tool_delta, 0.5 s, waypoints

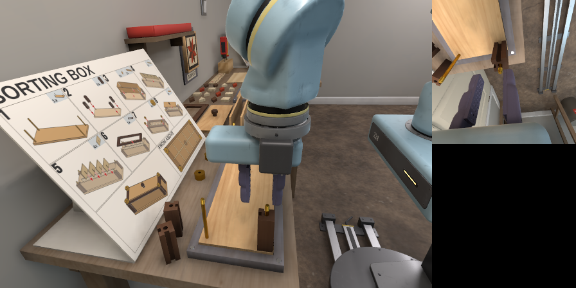R 58 200 241, 0 100 0, 98 0 -21, 28. Base. Camera 297, -3 46 89, 100 7 0

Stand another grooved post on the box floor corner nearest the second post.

R519380494499500474500 B500500500
